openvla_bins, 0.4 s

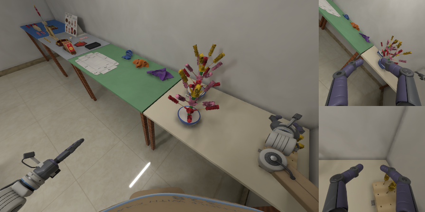R 601 72 571, 75 -25 61, 64 51 -58, 41, tips 0 -29 146, 0 28 147. L -345 156 517, 44 -56 70, 68 -31 -67, 41, tips 0 29 146, 0 -29 147. Base. Head -6 49. Camera 765, 0 -66 -75

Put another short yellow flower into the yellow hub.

171 185 135 142 154 159 82 128 128 128 128 128 128 128 128 128 128 128 128 83 128 128 128 128 128 128 128 128 128 128 128
